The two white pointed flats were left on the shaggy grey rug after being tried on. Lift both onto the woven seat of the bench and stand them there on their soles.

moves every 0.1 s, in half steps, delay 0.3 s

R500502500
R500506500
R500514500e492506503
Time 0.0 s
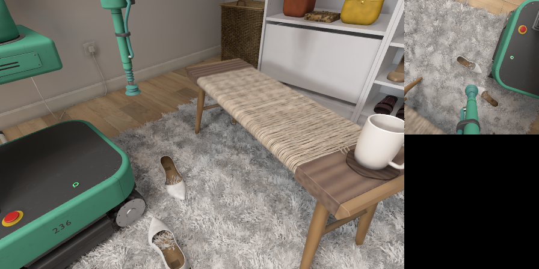C535 R463555367500600499405501531040e404407390

R500524500e490518505
R500534502e490528505
R500542502e492534503
R500552500e498540500
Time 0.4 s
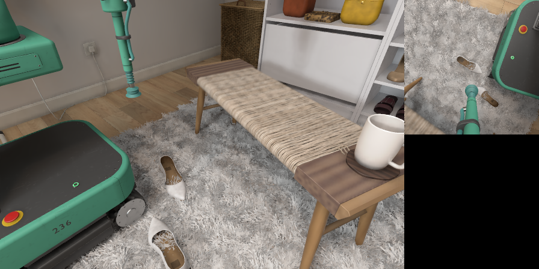C535 R463558367500600499405501531040e404410390

R500554500e498540500
R500546500e494538502
R500542500e490534505
R500542500e490534503
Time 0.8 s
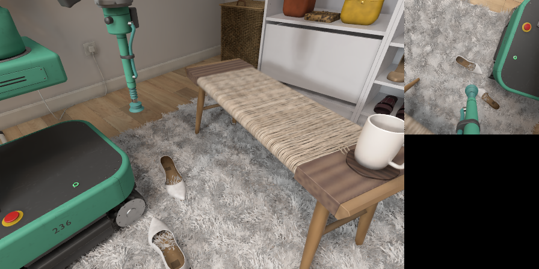C535 R463568367500600499405500531040e405419390

R500540500e490534505
R500542500e490534505
R500544500e492536503
R500542502e490534503
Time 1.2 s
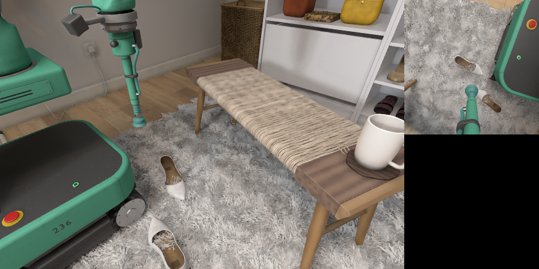C535 R463577367500600499405501531040e405428390

R500540500e490534505
R500542500e492534503
R500540500e492534503
R500542500e492534503
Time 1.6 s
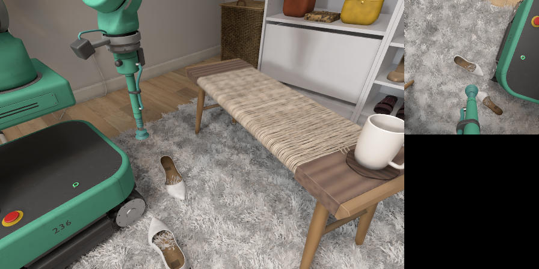C535 R463585367500600499405501531040e405437390

R500542500e490534503
R498542502e490534505
R500540500e490534505
R500542500e492534503
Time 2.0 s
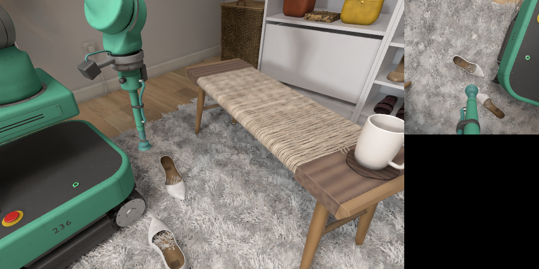C535 R463594367500600499405501531040e405446390

R500540500e490532503
R500530500e484528505
R500518500e484518507
hold
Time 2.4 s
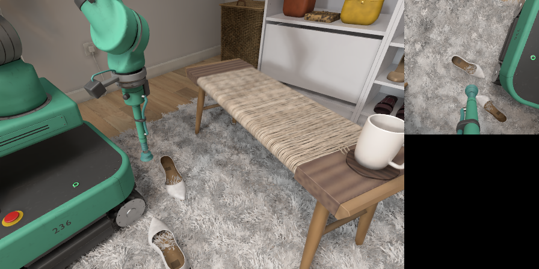C535 R463604367500600499405501531040e405454390

R500504500
hold
hold
hold
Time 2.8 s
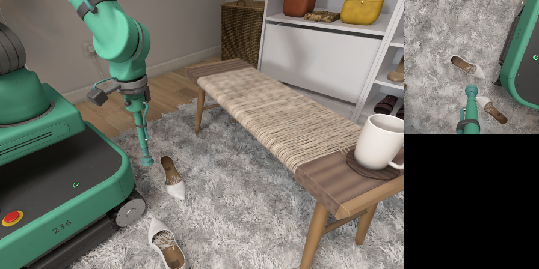C535 R463605367500600499405501531040e404457390

R498520500500502500500
R498540498502504498500
R498562496502508496500
R498578494504512496500
R496594494504514494500
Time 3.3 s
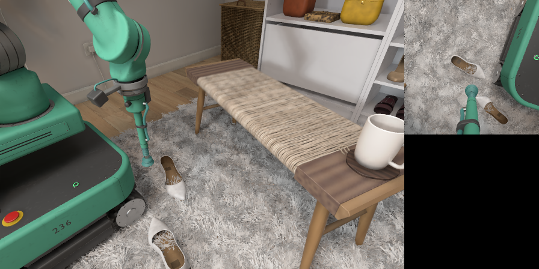C535 R463609367501600500405501533040e406459389

R497600492505518492500
R498600494505520492500
R498596494505520492500
R498592494505520490500
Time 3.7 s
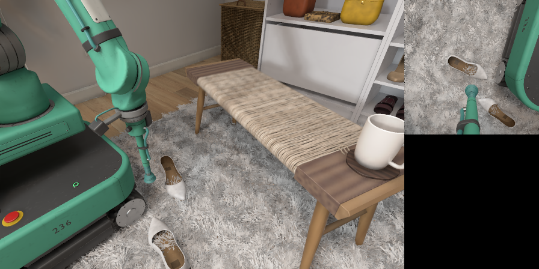C535 R462625366504600502409503541040e417469382

R496588494503520490500
R496586494503518492500
R498584494505518492500
R498582494503516492500
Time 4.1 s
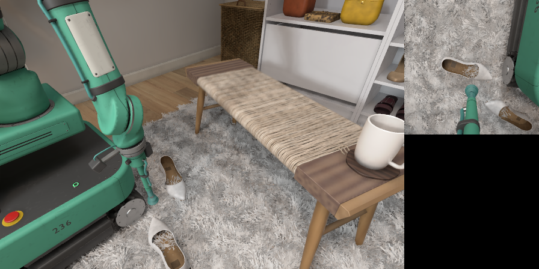C535 R461645365510599506416505554040e423483375

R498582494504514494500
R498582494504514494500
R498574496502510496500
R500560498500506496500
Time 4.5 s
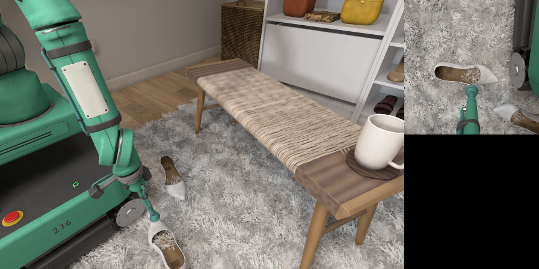C535 R461663363516598508424507565040e421501372

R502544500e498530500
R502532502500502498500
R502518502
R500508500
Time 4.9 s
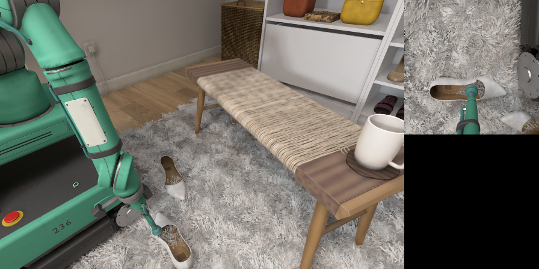C535 R460679363519598509429507570040e420515372

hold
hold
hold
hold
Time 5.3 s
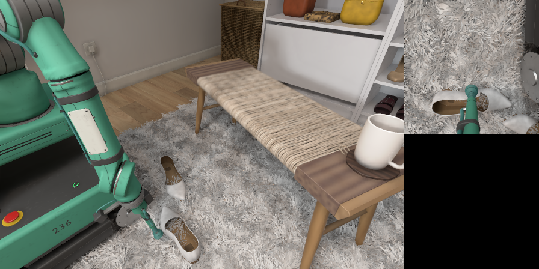C535 R460681363519598509429508570040e420517372

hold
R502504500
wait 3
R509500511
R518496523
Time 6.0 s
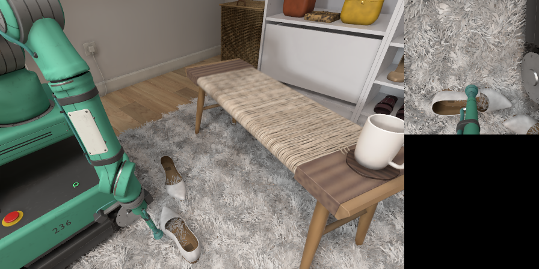C535 R461681363519598509429508570040e420517372

R529500536502500502500
R535508544
R533518542502498502500
R527522534502498502500
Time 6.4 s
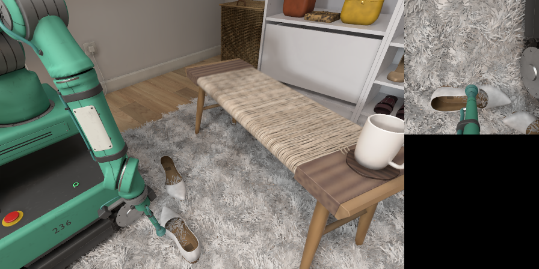C535 R465680367519598509429507570040e424516374

R520522527502500502500
R513518517
R507510508
hold
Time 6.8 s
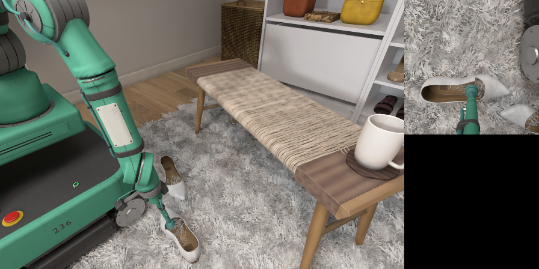C535 R470684375517598510428505570040e431519378

hold
R502512500500500500460
R504522502
R504532504
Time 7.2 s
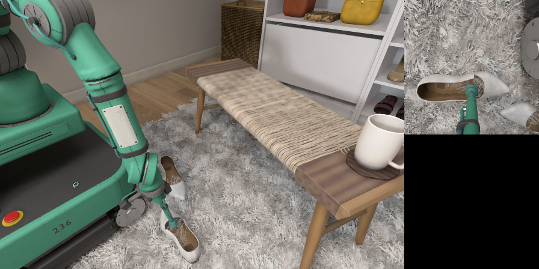C535 R471685376517598511428505570040e431521379

R504536504
R504538504
R506536504500500498500
R506532504
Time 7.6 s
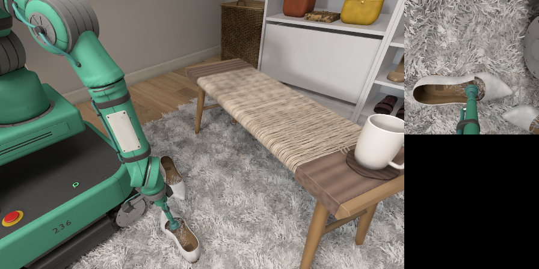C535 R472691377516598511428504570000e433526379

R504526504
R504520502
R504518502
R504518502
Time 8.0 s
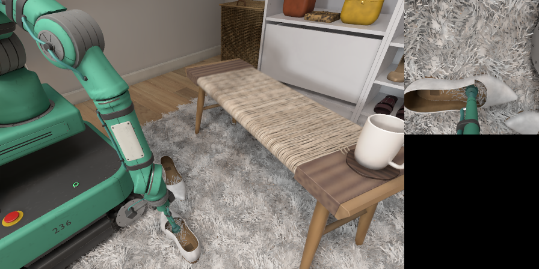C535 R473698377517598511428505570000e433533379

R502516500
hold
hold
R499488492
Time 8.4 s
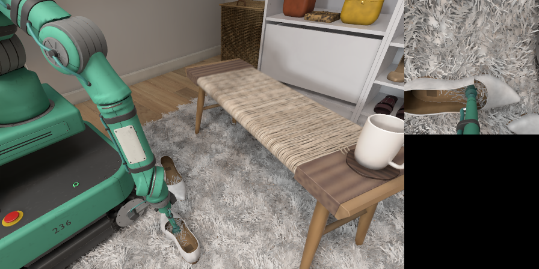C535 R474700378517598510428505570000e434535380

R501464484
R512438469
R517424459
R523410456498502496500
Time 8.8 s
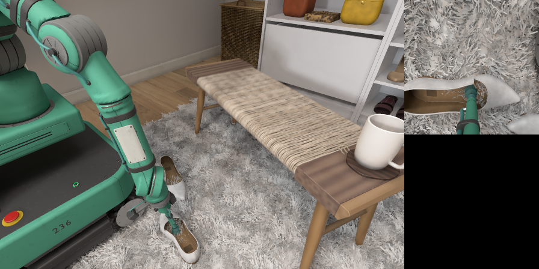C535 R474696376517598510428505570000e433532379

R525404464496504494500
R530400474495504492500
R533398484495504492500
R538398493493506490500
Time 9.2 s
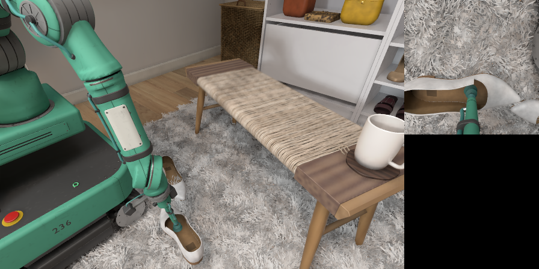C535 R479677367520598508430508571000e432515375

R540400503493506490500
R541402513495504490500
R544402519497504490500
R546404525499504492500
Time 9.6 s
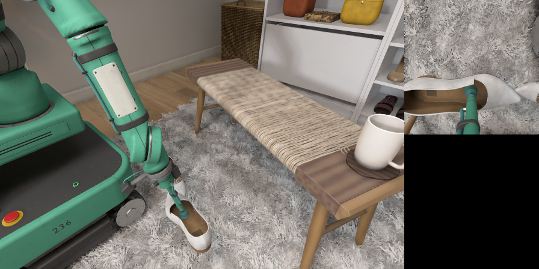C535 R486654366526596503434516573000e427496379

R548406529502504494500
R549412532
R551416534504502498500
R557418538504504498500
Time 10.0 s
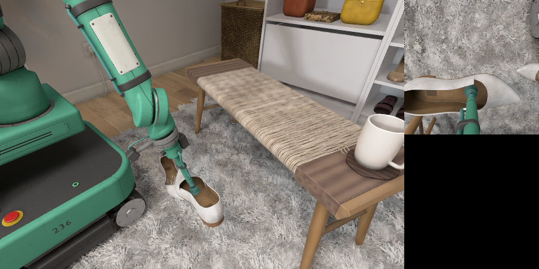C535 R497630372532595500437521575000e425479386

R561418544504504498500
R564422547506502500500
R566424549506502500500
R570430551506502504500
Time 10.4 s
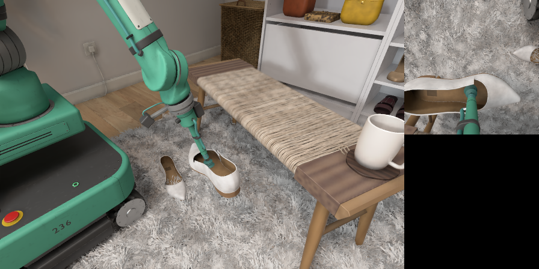C535 R508614379532595501439520577000e425468391

R574436553506502506500
R578446554507500508500
R584454556505500508500
R586466554505500508500
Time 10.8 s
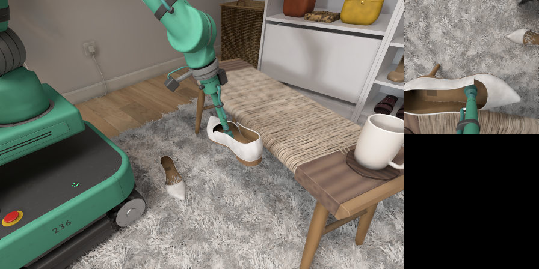C535 R523598390529596505439514578000e426467397

R586478552505502508500
R582494548502502506500
R577508540502502504500
R571518533502500502500
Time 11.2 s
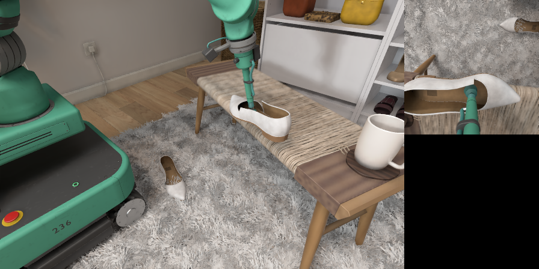C535 R543589403520598508439506579000e438475401

R560528524
R545536515
R527534508
R514524503
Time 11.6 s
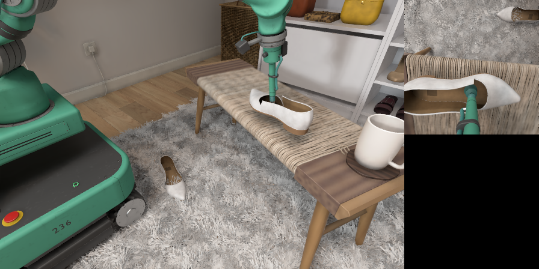C535 R556593409517598508439504579000e451491404

R506512502500502498500
R500506500500502498500
R500502500
hold
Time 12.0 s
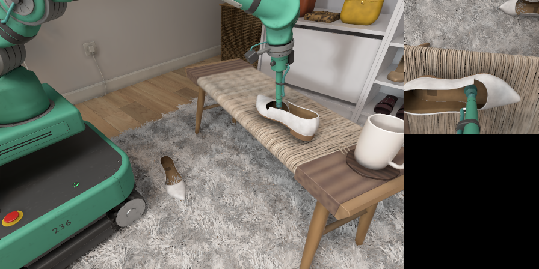C535 R560598411518598508439504579000e454497404

hold
R500508500
R500512500
R500514500
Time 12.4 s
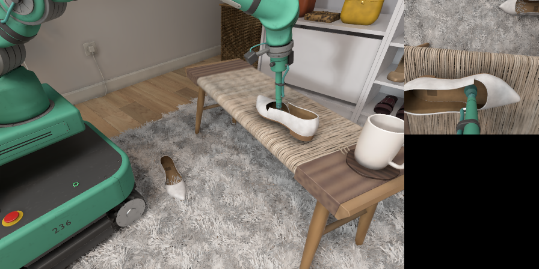C535 R560598411518598508440505580000e454496404

R502512500
R502514500
R500512500
R500512500
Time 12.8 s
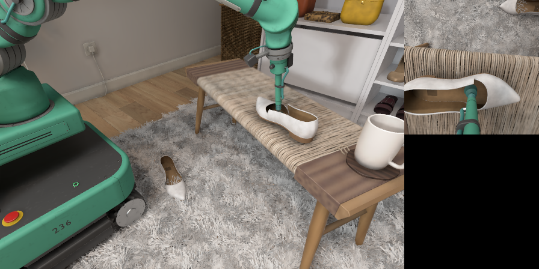C535 R560600411518598508440505580000e454497404

R500512500
R500514500
R500514500
R500518500
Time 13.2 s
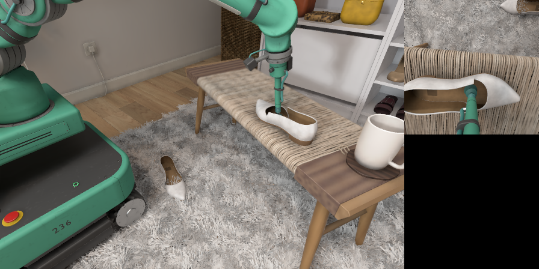C535 R560602410519598508440505580000e455498405

R500502500
hold
hold
R502502500500500498500
hold
